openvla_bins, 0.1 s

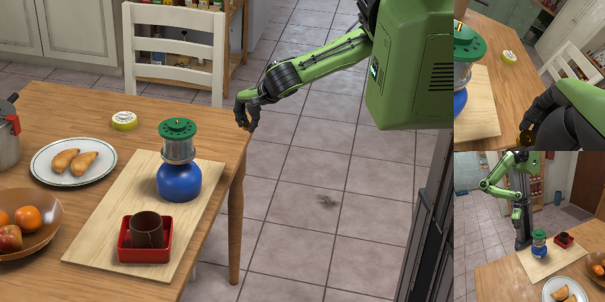R 54 -70 1671, -4 78 63, -56 -54 63, 18, tips 15 30 124, 24 63 125, 6 63 124, -10 43 55. Base. Camera 1086, 1 -83 -56

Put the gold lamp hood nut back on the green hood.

128 121 123 128 128 128 8 128 128 128 128 128 128 128 128 128 128 128 128 128 128 128
